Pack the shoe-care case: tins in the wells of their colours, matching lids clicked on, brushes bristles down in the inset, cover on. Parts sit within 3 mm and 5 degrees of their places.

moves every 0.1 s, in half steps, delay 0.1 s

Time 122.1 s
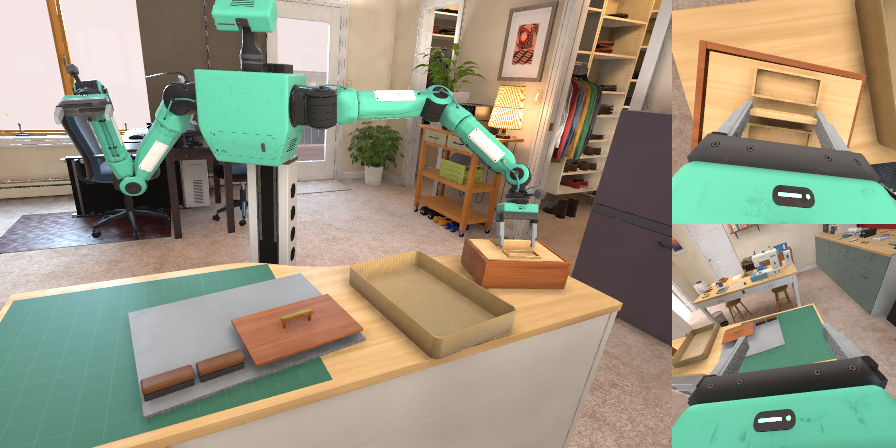C521 R325533523538527412408507462110e305602613 L645615524501592462400498493089e586517598

L499492503499500496500
L499482503495500497500
L499476503494500500500
L498478501494500502500
L499494503
L499508503498500501500
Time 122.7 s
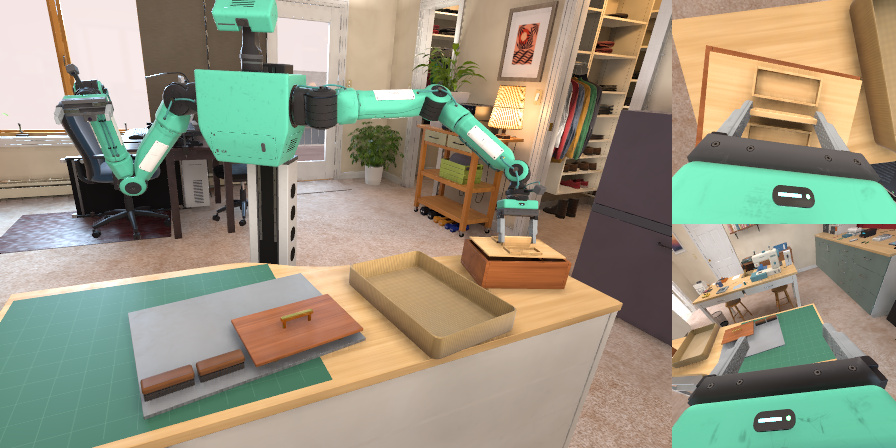C521 R325533523538527412408507462110e305602613 L645612524501591459400498493089e585516600

L501510504
L502502506
L502502506504500499500
L499506503508500497500
L496512501507500496500
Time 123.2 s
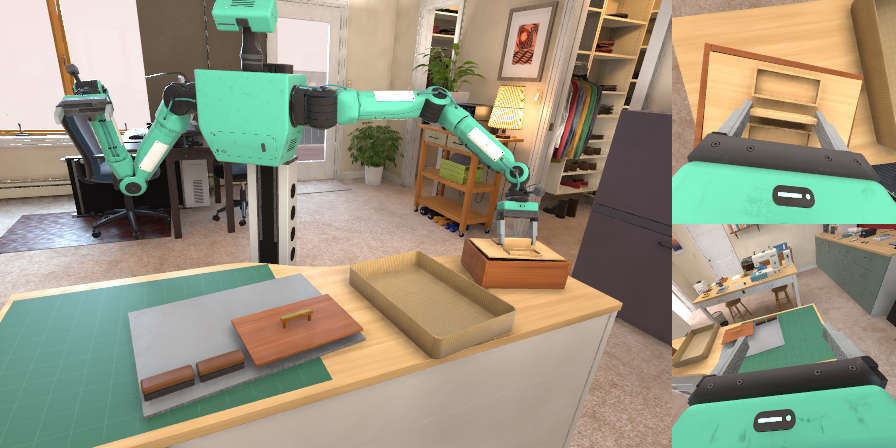C521 R325533523538527412408507462110e305602613 L646614524501591459400498493089e585517600

L496512501505500496500
L496506501
hold
hold
L499510503
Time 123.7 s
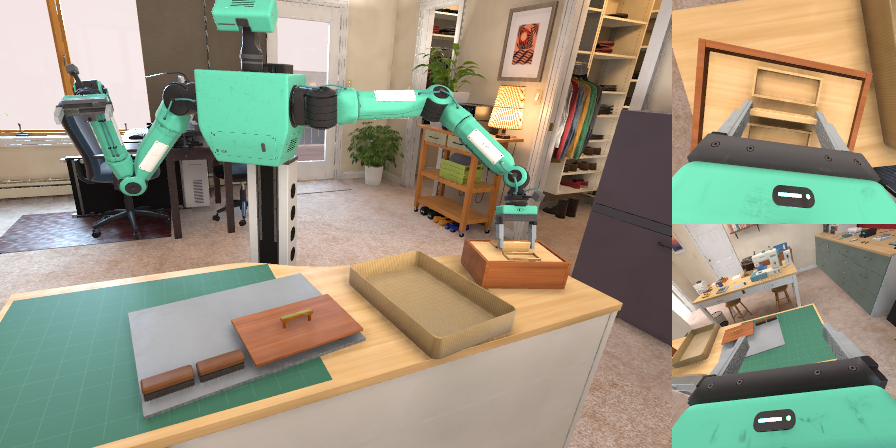C521 R325533523538527412408507462110e305602613 L646617524503593463400501493089e586516597

L499524503
L498532501
L500532500
L500524500
L499516503
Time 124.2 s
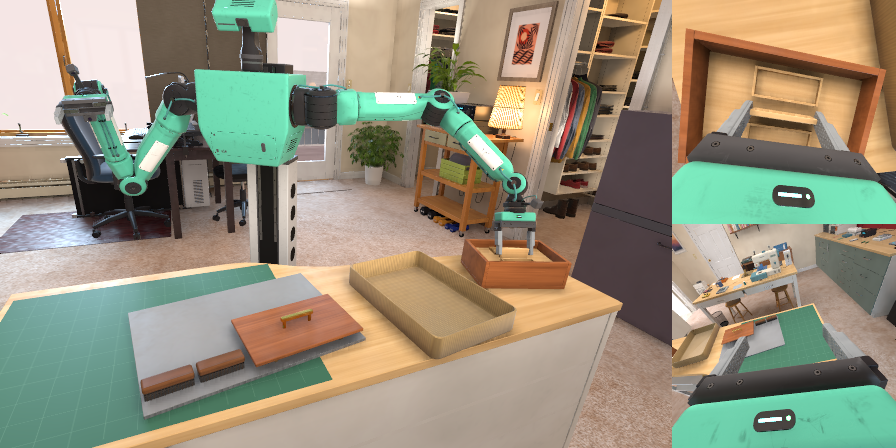C521 R325533523538527412408507462110e305602613 L646623524503593462400501493089e587520595

L499508504
L499502503498500501520
L498500501
hold
hold
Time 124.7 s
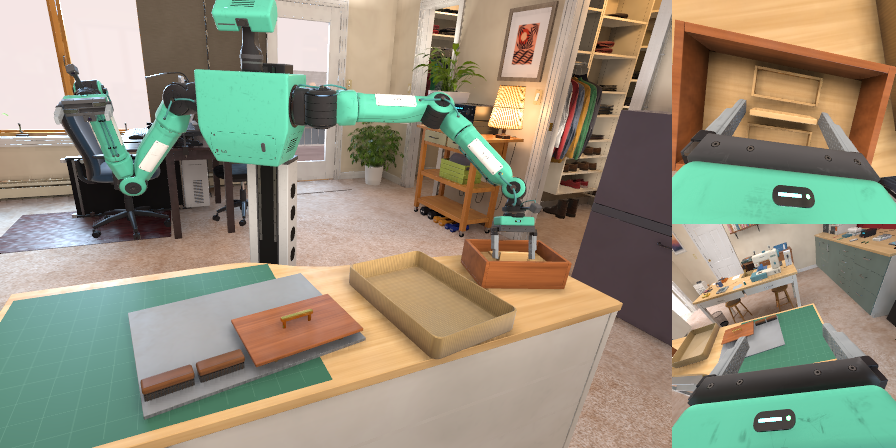C521 R325533523538527412408508462110e305602613 L646626524503592462400500493109e587522594

hold
hold
L499478503
L499456503e494480521
L494426502
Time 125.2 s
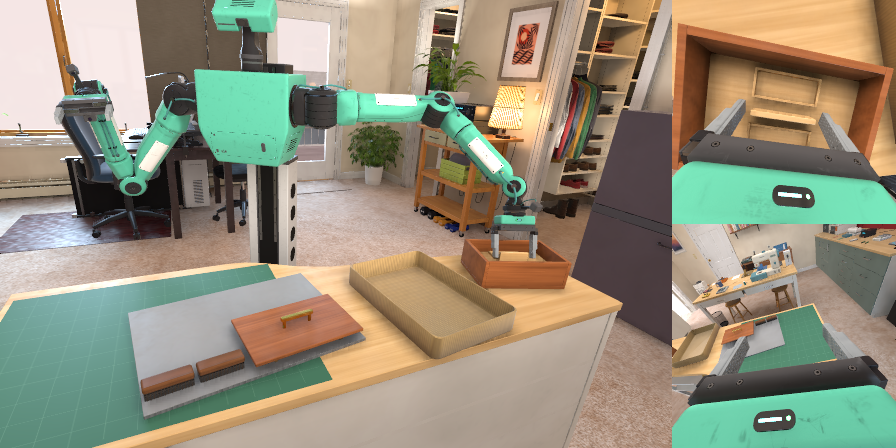C521 R325533523538527412408507462110e305602613 L646624524503592462400500493109e587521594

L484406495500502500500
L459408478500508500500
L432432461500514500460
L411466447498516501460
L403492442498518501460
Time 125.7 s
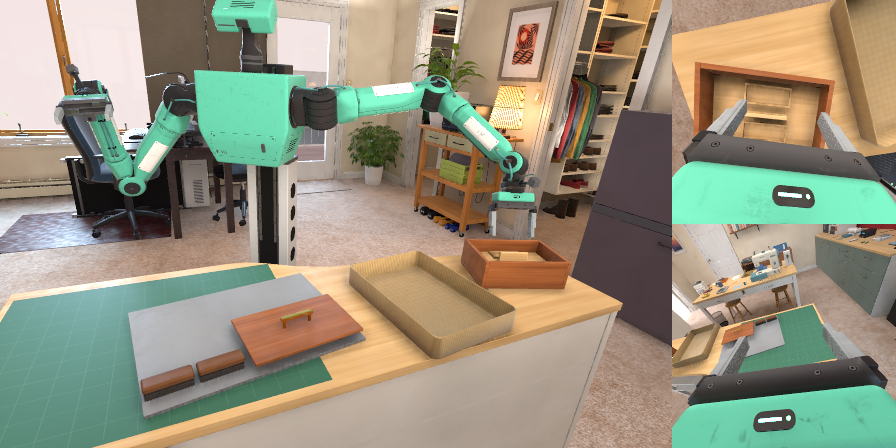C521 R325533523538527412408507462110e304602613 L636604518501593462400501500094e584509600

L396506442498518501465e503488482
L396508442498518501500e503490478
L399506443498518501500e505496471
L399508443501520502500e505496465
L399506443500520500500e506500460
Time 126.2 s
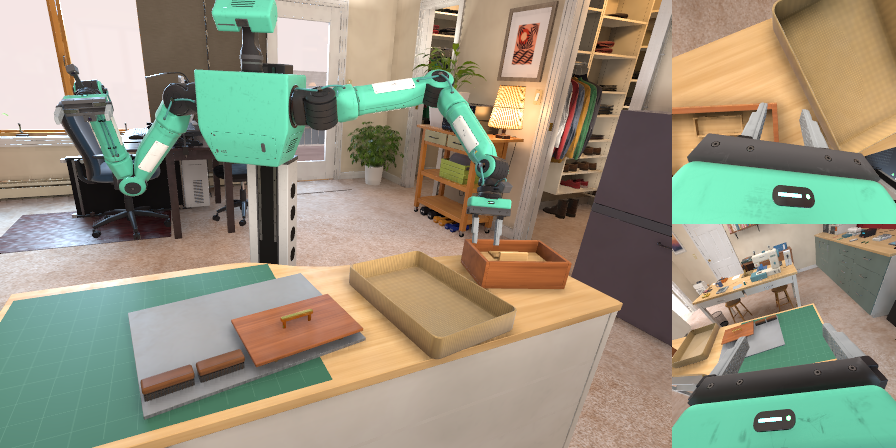C521 R325533523538527412408507462110e304602613 L610606502494592462401501516049e585504595

L396508442500518500500
L396508442498518501500
L399508443499518503500
L399506443498520501500
L399506443500520500500
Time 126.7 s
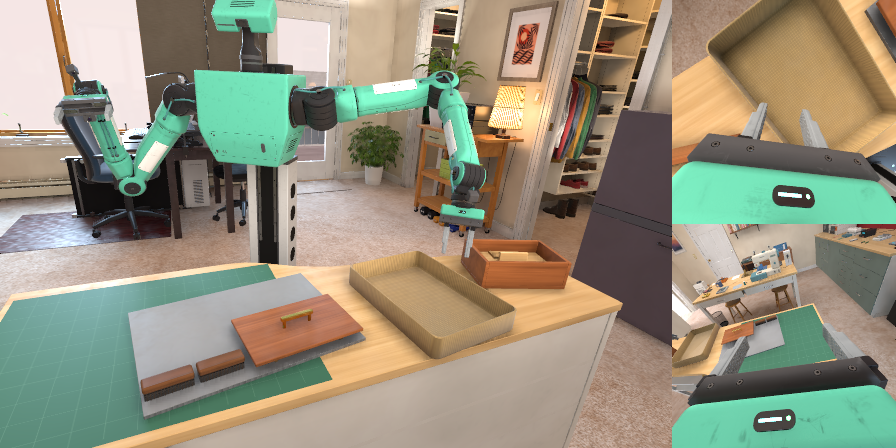C521 R325533523538527412408507462110e304602613 L584609486488592463405500532049e586505583

L399508443500518500500
L399508443498518501500
L399506443498518501500
L399506443498518501500
L400508445500518500500
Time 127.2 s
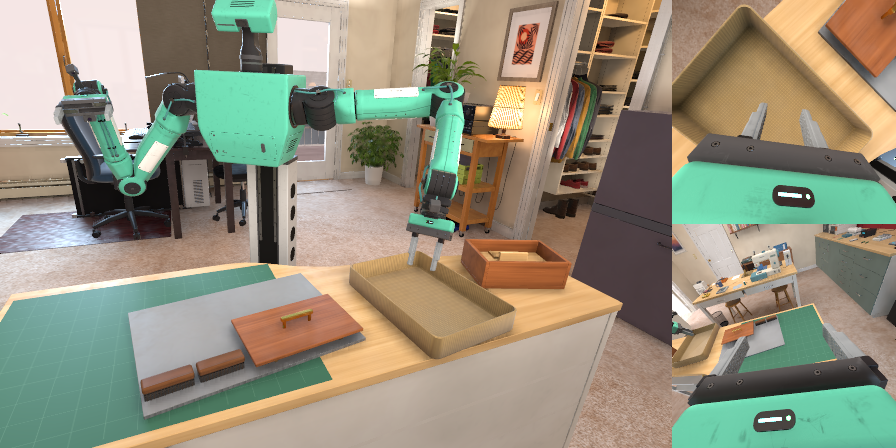C521 R325533523538527412408507462110e304602613 L558612470481592465412500548049e587513568

L399508443500520500500
L401506442498520501500
L401506442498518501500
L399506443498518501500
L399508443500516500500e468548418
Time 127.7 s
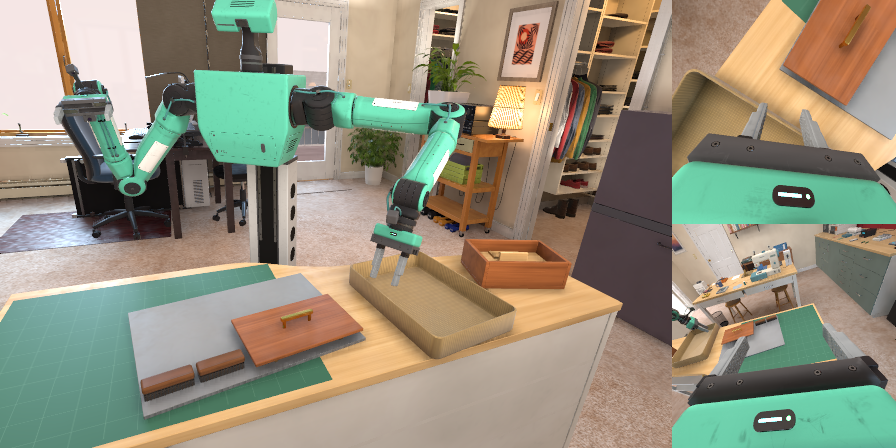C521 R325533523538527412408507462110e304602613 L532615454476592469421500562049e584527550

L401508442500516500500e462546416
L401508442498516501500
L402512446498514501500
L401508444498512501500
L399510443500512500500
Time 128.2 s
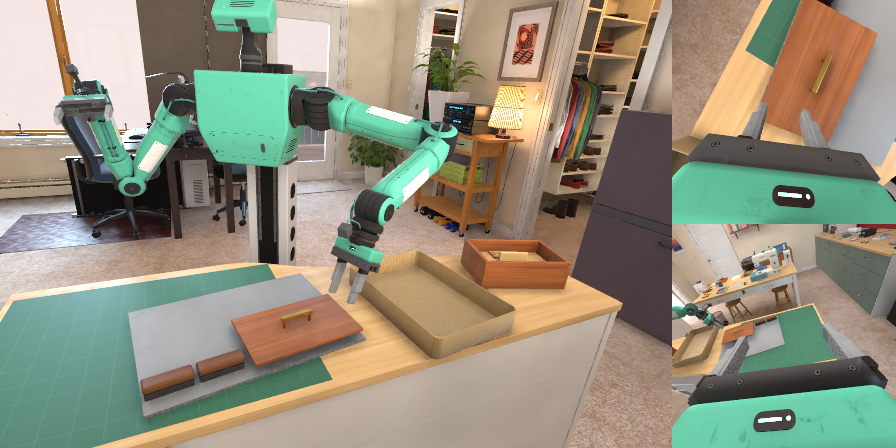C521 R325533523538527412408507462110e304602613 L507618439471592472431500572049e574540529

L401512442499510498500
L403512442497510499500
L401510442498510501500
L404510445500512500500
L401510444498512501500
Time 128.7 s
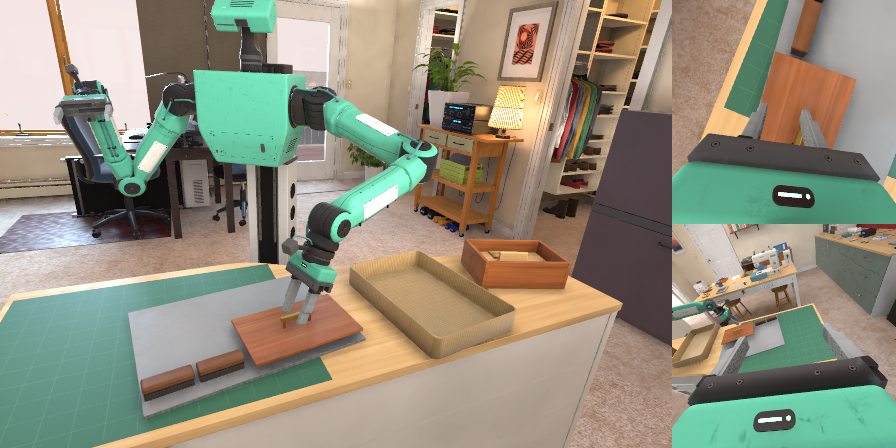C521 R324533523538527412408508462110e304602613 L481622423469592476438500579049e556550509

L401510442498510501500
L403512444498510501500
L409510448498510501500
L419508453498508501500
L442504466499506498500
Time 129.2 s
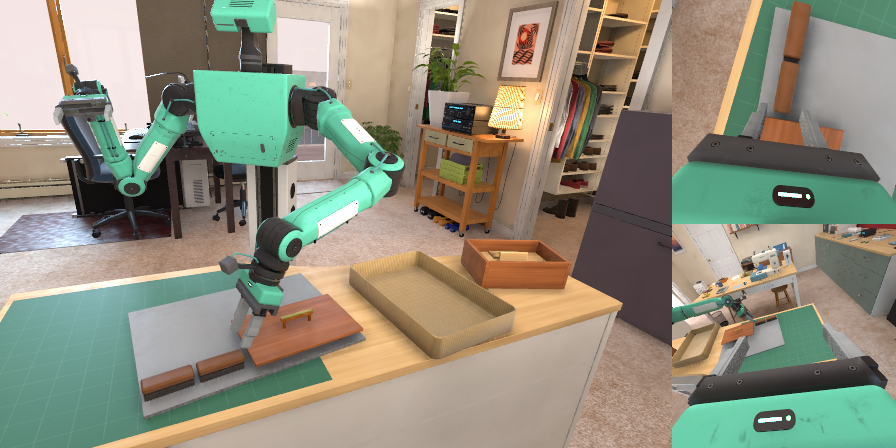C521 R324534523538527412408508462110e304602613 L459625409466592478446500584049e532556494

L463502478499504498500
L485500492
hold
L503498501498500501500
hold
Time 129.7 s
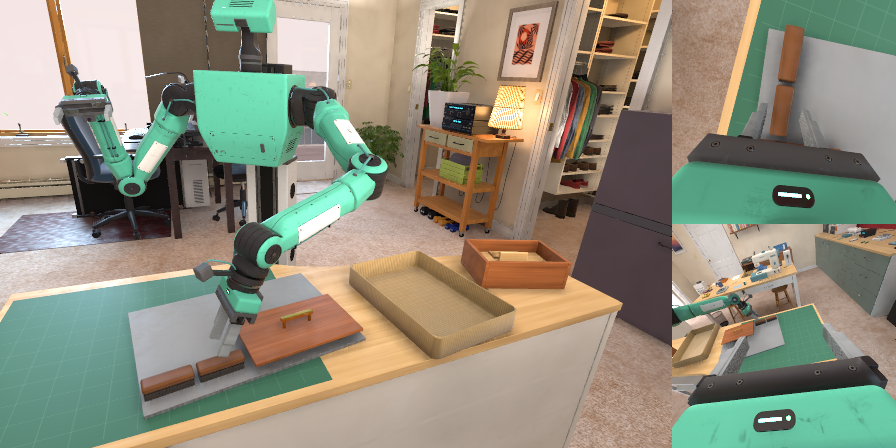C521 R324534523538527412408508462110e304602613 L450626404466592479448500586049e521557489

hold
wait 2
L503498503
L505498503
hold
hold
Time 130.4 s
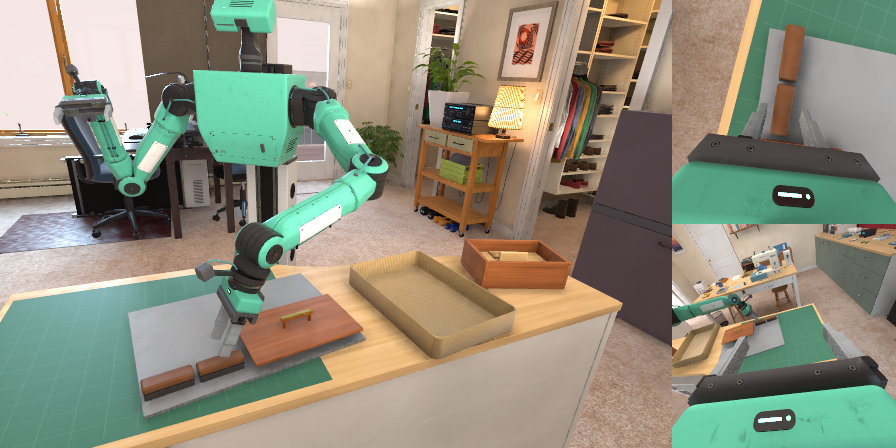C521 R324534523538527412408508462110e304602613 L450626404466592479449501586049e522557489

hold
L501512502501500502500
L501524502
L501536502
L502538499
L503534501
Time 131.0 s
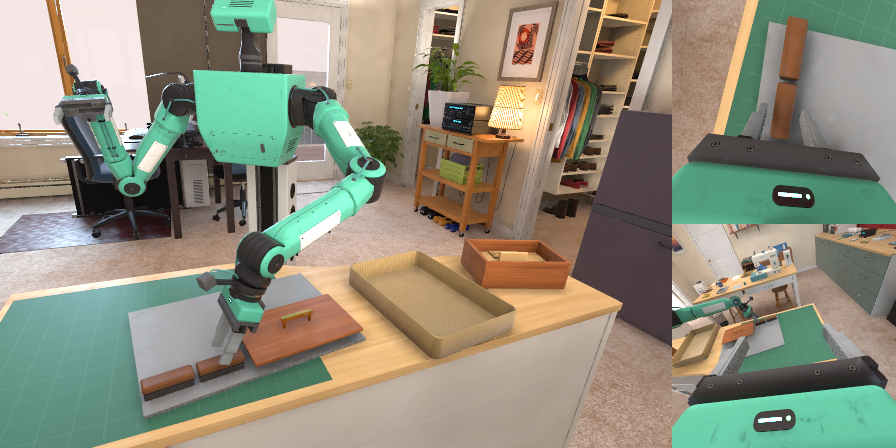C521 R324534523538527412408508462110e304602613 L450632404465591479449500586049e521559490

L501520502
hold
hold
hold
L503498501500500500472
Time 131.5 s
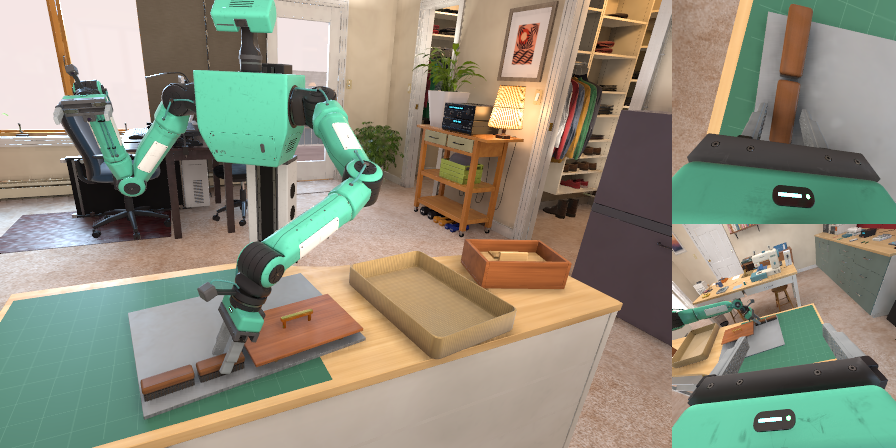C521 R324534523538527412408508462110e304602613 L450636404465591479449500586049e519562490

hold
hold
hold
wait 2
L501480502
L506456504500498500500
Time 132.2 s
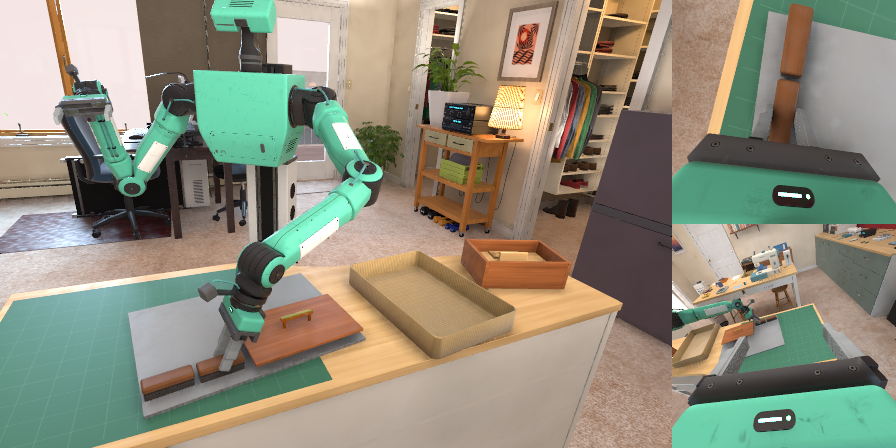C521 R324534523538527412408508462110e304602613 L450636404465591479449500586032e519562490

L523428513498490501500
L544416523500480500500e570454513
L569430536501470502500
L584452544501464502500
L592476548501460502500
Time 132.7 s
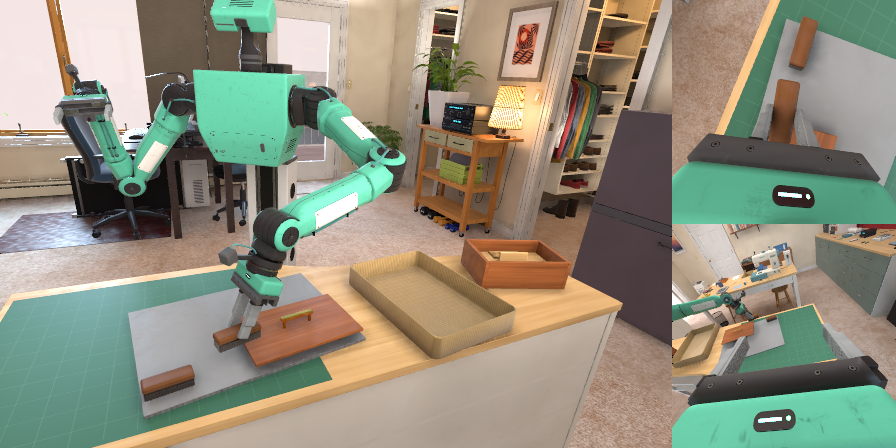C521 R324534523538527412408508462110e305602614 L461619409469591473435500576032e533553493

L591486546500460500500
L594490547502460499500
L592488548502460499500
L592486548500458500500
L592488549500458500500
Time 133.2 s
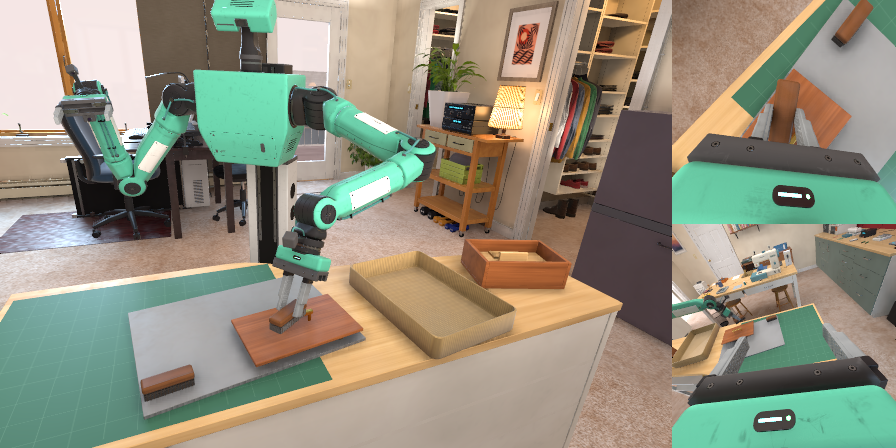C521 R324534523538527412408508462110e305602613 L484615421481591464412500548032e554548507

L594488549500460500500
L594490549500460500500
L592488548500460500500
L592488549502458499500
L590488550500460500500
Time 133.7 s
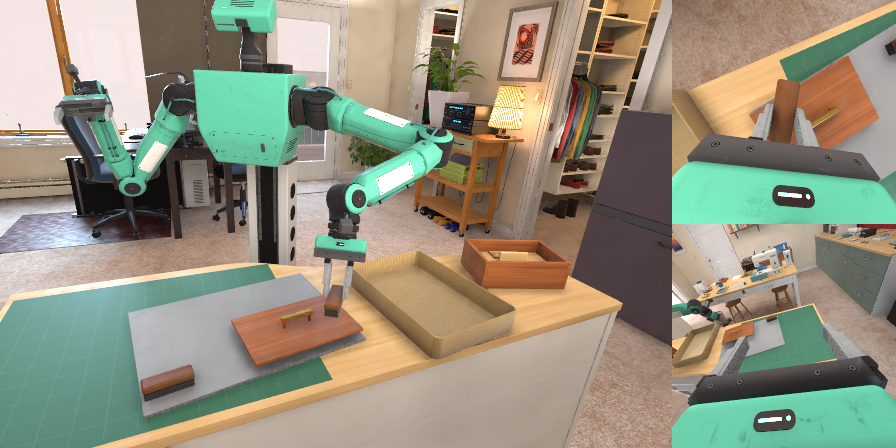C521 R324533523538527412408508462110e305602613 L508613434495591459401501513032e570542522

L590488550500460500500
L592488549500460500500
L593488551500458500500
L593488551500458500500
L593486551500458500500
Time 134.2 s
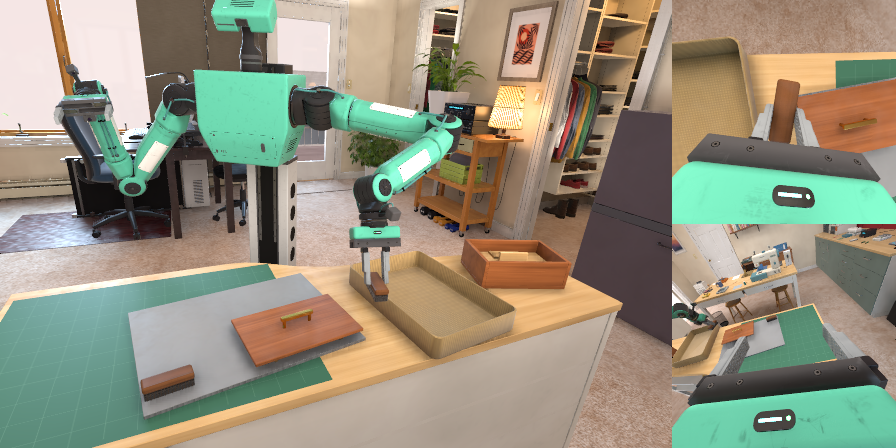C521 R325533523538527412408508462110e305602613 L532610447510591459403500476032e579534538

L593488551502460499500
L590488550502460499500
L590488550500460500500
L591488552500460500500
L592488554500460500500
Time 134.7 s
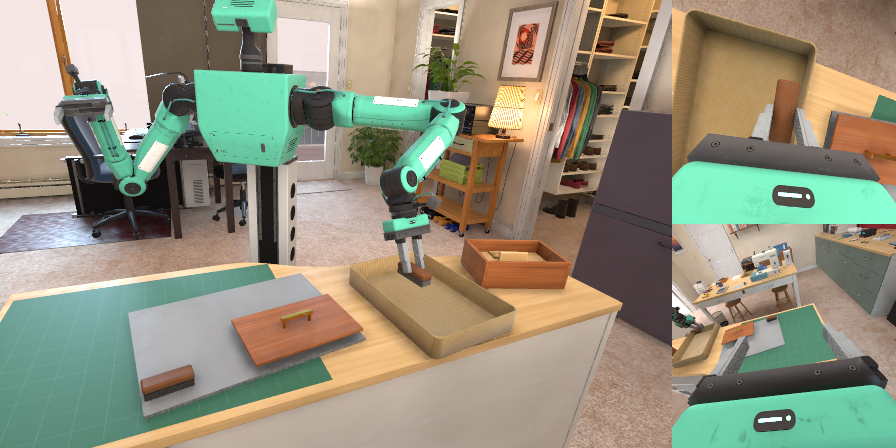C521 R325533523538527412408508462110e305602613 L556607460524591466418500443032e585525552

L592488556500458500500e510472549
L597490558500458500500
L599492558500460500500
L604498560502464499500
L602502561500466500500
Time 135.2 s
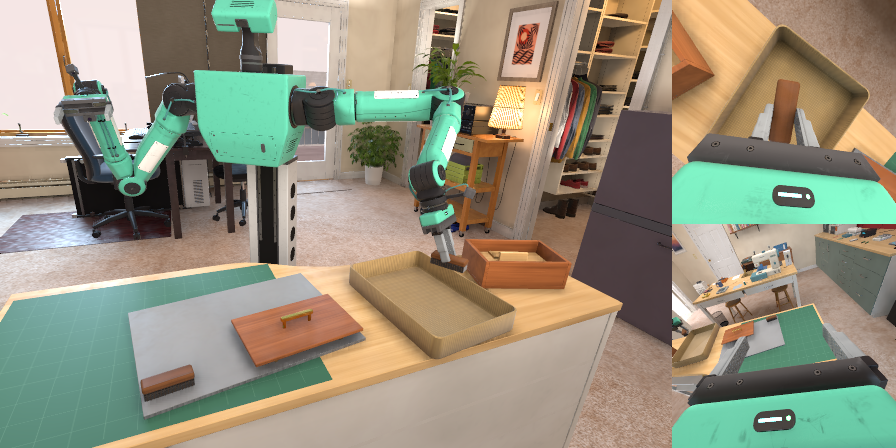C521 R325533523538527412408507462110e304602613 L579605473534591476441500419032e587516566

L605504562500468500500
L605506562500470500500e500480538
L602506561500472500500
L602508561500472500500
L603508563499470498500
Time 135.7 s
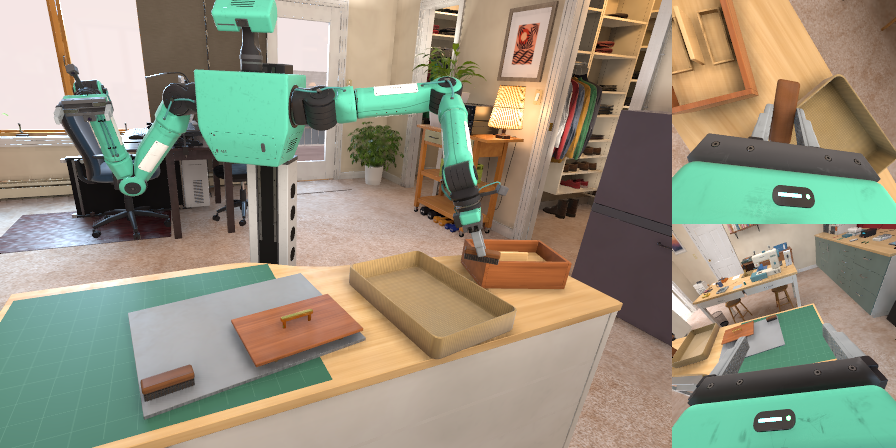C521 R325533523538527412408507462110e305602613 L606606489539591486466500406032e587509576

L605508562499470498500
L602508561502472499500
L600506560502472499500e500502506
L595506557500474500500e501506504
L584504550499476498500e502510499
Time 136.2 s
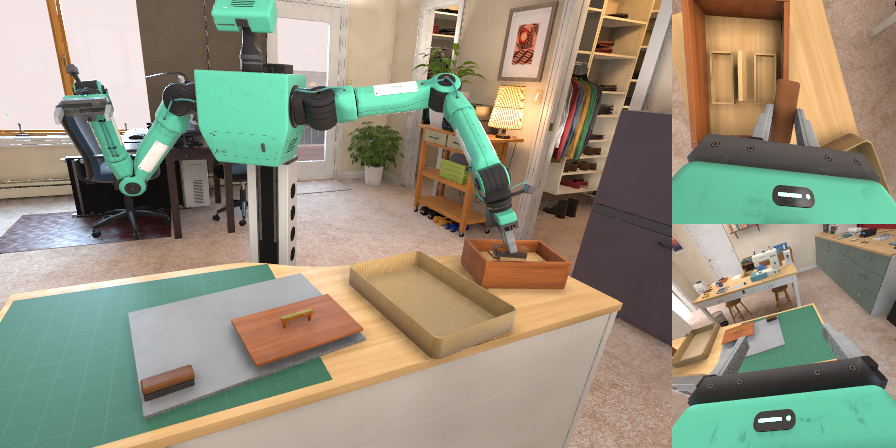C521 R325533523538527412408507462110e305602613 L635609506541591498494500400032e587507579

L562502541499482498500e502506493
L537500523500490500500e501504496
L517498513500496500500
hold
hold
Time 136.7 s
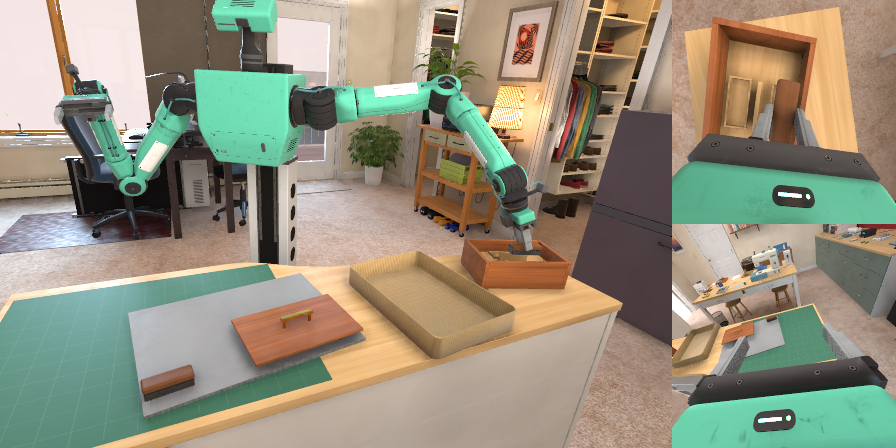C521 R325533523538527412408507462110e305602613 L647610513542591502505500400032e587508579

hold
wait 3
L494496502
hold
hold
hold
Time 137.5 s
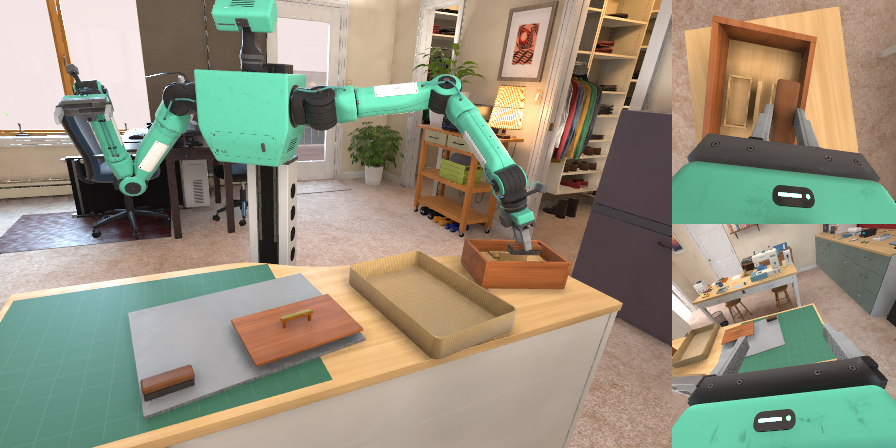C521 R325533523538527412408507462110e305602613 L646610513542591502505500400032e587508579

L497514505500498500500
L496534508
L496546506
L497546505
L499536503
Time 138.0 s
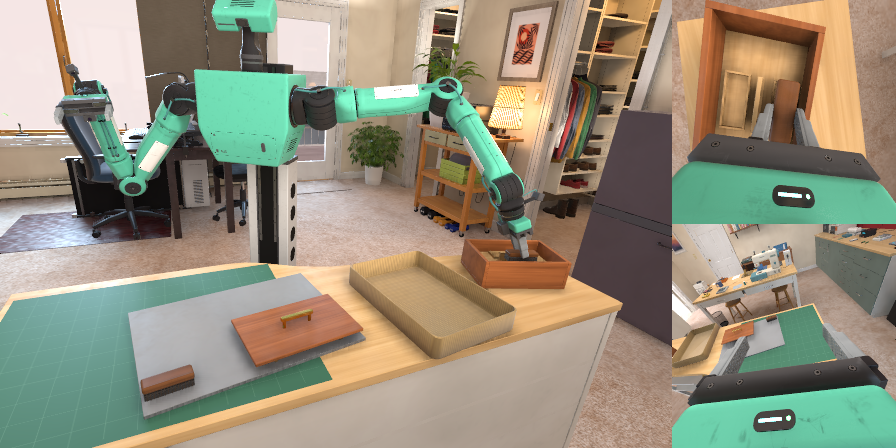C521 R325533523538527412408507462110e305602613 L646618514542591503506500400032e587510576

L497526503
L499514503
L499506503
hold
hold
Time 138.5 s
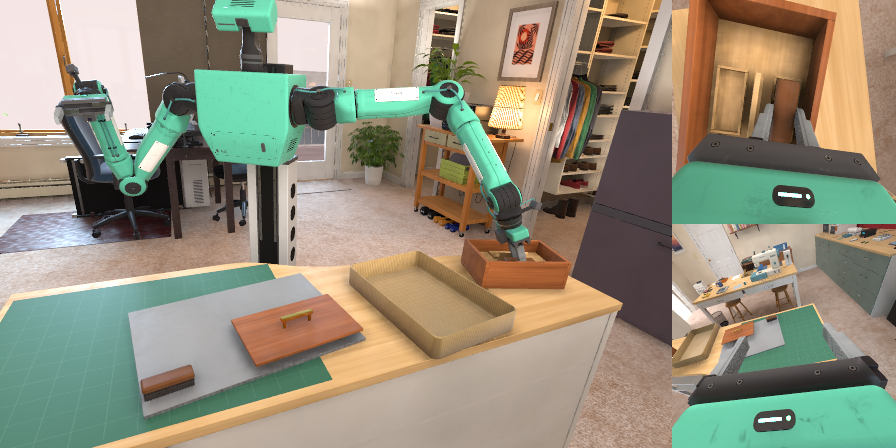C521 R325533523538527412408507462110e305602613 L646623514542591503506500400032e587512572

L498498501500500500510
L498498501500500500506
L499498503
hold
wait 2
L498496501500500500483
